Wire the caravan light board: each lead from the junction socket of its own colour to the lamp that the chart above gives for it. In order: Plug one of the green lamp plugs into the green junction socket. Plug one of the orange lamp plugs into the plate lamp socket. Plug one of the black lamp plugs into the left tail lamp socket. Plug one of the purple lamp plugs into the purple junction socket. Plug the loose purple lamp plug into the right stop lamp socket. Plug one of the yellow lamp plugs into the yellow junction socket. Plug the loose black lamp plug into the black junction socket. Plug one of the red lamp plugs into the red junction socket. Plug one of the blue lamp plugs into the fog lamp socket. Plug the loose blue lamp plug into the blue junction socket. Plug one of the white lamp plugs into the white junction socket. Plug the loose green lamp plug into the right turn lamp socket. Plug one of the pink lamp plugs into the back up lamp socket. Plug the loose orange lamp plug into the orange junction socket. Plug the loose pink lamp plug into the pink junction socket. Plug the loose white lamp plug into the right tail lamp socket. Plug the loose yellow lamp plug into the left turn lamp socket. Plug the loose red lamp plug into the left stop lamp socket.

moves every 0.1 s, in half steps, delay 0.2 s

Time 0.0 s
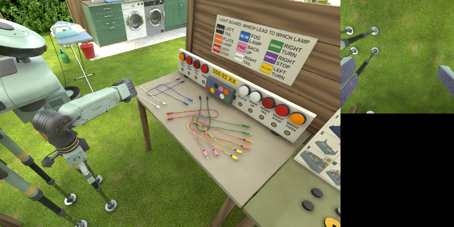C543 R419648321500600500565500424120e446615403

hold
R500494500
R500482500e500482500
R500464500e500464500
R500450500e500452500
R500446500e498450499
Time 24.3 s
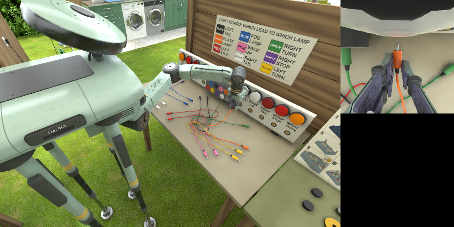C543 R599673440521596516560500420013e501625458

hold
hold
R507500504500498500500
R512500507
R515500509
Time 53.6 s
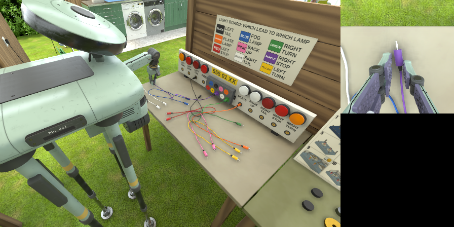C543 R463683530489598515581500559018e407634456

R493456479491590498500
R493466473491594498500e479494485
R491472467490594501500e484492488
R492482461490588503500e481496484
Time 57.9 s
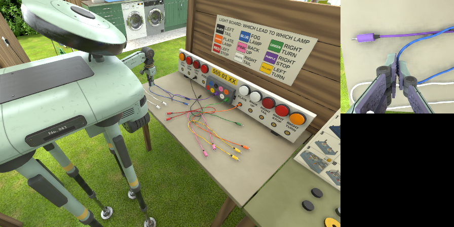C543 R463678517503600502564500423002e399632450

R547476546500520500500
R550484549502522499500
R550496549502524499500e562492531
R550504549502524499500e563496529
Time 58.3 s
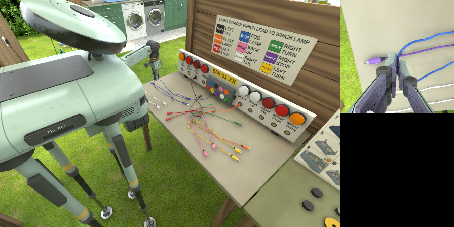C543 R472671526503600501552499414002e411628457

R550510549502524501500e567498528
R550514549502522501500e574502528
R551520547502522499500e573506525
R549530545502520499500
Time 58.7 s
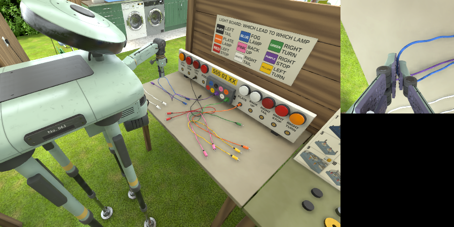C543 R483672536503600501536499407002e425627464

R545538540502518499500
R540544533502514499500
R531542525502508499500
R523536519
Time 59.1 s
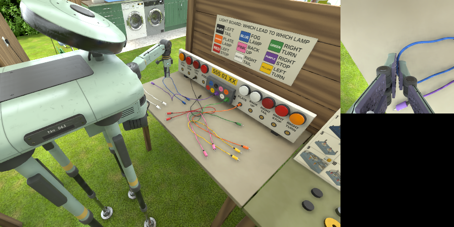C543 R492677544503600500524499403002e441629469

R516524512
R510516508500500500522
hold
hold
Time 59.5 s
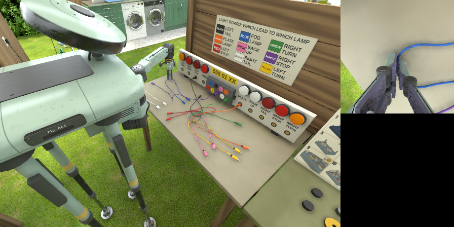C543 R497685548504600500520500402002e449633470

hold
hold
hold
hold
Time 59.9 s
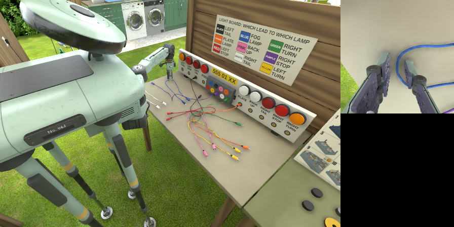C543 R498685548504600500520499402024e450633470

hold
R500486500502494499500
R498470499502484499500
R493454496503460497500e479474497
R485446491503436497500e465470493
R472446487505418497500e446470489
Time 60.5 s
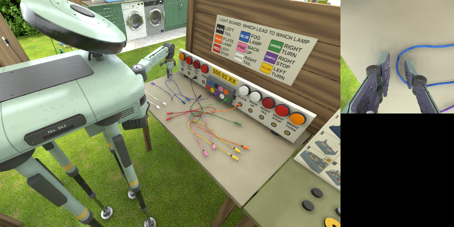C543 R498682548504600501525500403024e449632470

R464456482505414497500
R457472478506410498500
R455484477506408498500e437488481
R455492477506408500500e448486483
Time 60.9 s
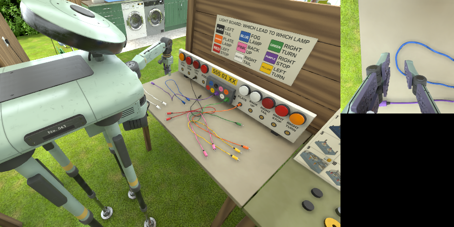C543 R493672546504600507570503429024e439626468

R455494477507408502500e456486482
R454496475507408502500e466490488
R452498475505408505500e472490487
R448500474503408505500e479488489
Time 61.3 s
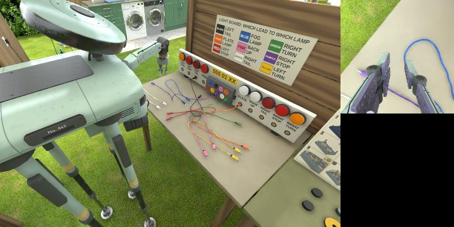C543 R483669541496599513599505488024e428623465

R446502475503412505500e479490489
R448506476503426505500e479494489
R453510479501444504500
R467516484501466502500
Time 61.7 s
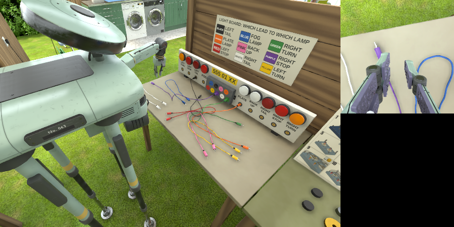C543 R473669535485598511586507550024e422621462

R481516490
R493512496
R498504499498500501500
R500500500
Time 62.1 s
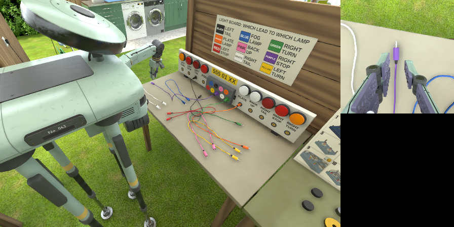C543 R465672532481598508569508572024e417622460

hold
R500502500
R498518499
R498536499
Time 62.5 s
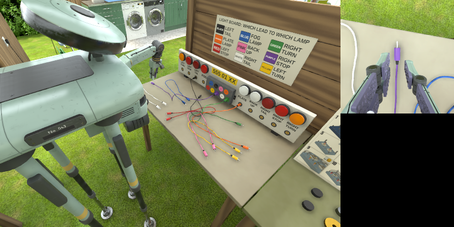C543 R465672532481598507569509572024e418622460

R498548499
R497552497e489520497
R497544497
R497532497
